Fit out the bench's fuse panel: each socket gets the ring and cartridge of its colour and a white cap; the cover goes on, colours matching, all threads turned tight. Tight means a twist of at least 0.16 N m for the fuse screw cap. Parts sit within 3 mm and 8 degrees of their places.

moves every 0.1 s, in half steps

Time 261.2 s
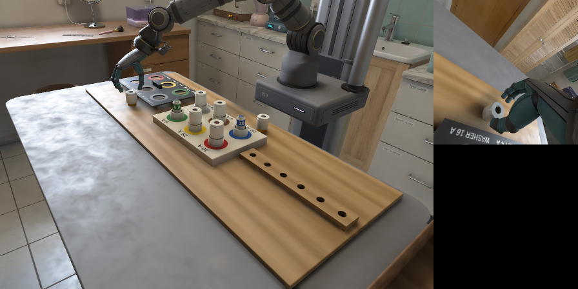C531 R438587469500600500405500468042t513512604i520567605m506567605e535513488

R500534502t500505500i500495500m500495500
R500524502
R500512500t500504500i500496500m500495500
Rt500504500i500496500m500495500
Ri500496500m500495500
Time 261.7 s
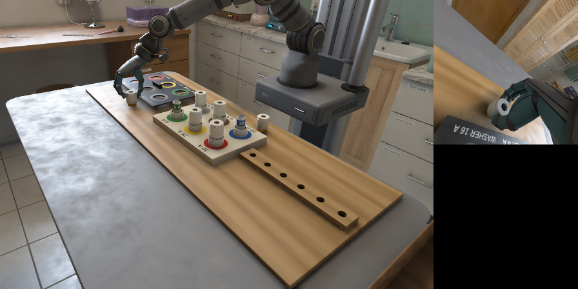C531 R438591469500600500405500468030t513517604i520561605m506560605e534514488

Rt500499500i500496500m500498500
Ri500498500m500501500
Rt500507499m500497499
Rt501516497i499496499m499493498
Rt501515497
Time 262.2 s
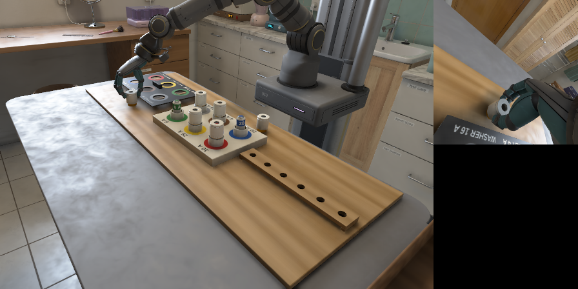C531 R438591469500600500405500468027t513519604i520559605m505559605e534514488

R500498500500498500500i499494499
R502488498500490500500t501513497m500492498
R509474495500478500500i500493499
R522462483500456500500t501514497i500493498
R538456471500434500500
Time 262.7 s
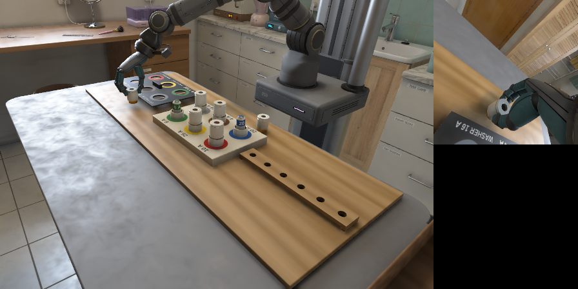C531 R440588468500600500411500455027t513519604i520558605m505559605e534512491

R554456458500416500500t500515496m500492497
R563458452500404500500t501516496i499493498m500491497
R567460448500398500500t501518495i499492498
R569462446500396500500t501519495e491500521
R571462447498396500500e489508509
